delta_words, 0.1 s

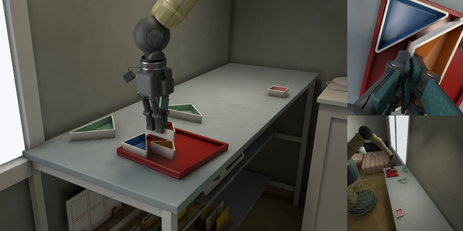R -42 340 871, 4 100 7, 62 -8 78, 3. Base. Camera 436, 0 34 94, 100 0 0

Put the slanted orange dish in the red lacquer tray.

R right 5 down 4 near 45 tipnear 1 cw 1 close 2 B500500500
